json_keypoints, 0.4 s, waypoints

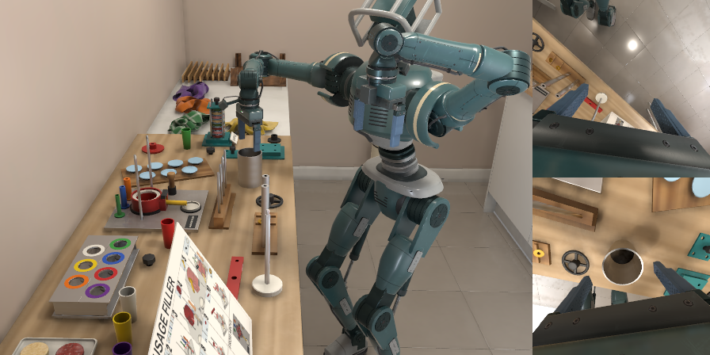R 384 -267 155, 1 0 -100, -10 -99 0, 108. L 400 338 389, 0 0 -100, 0 100 0, 110. Base. Camera 1217 1178 826, -48 -76 -43, -85 53 1
{"right": {"points": [383.8, -266.6, 275.1, 390.9, -203.0, 155.1, 377.9, -330.4, 155.1]}, "left": {"points": [400.3, 337.7, 508.9, 400.2, 402.6, 388.8, 400.2, 272.6, 388.9]}, "base": [0.0, 0.0, 0.000]}

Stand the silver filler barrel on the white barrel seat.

{"right": {"points": [380.3, -266.2, 270.2, 386.5, -202.4, 150.3, 373.8, -329.8, 150.2]}, "left": {"points": [400.4, 337.7, 508.5, 400.4, 402.6, 388.5, 400.3, 272.6, 388.6]}, "base": [0.2, -0.1, 0.000]}
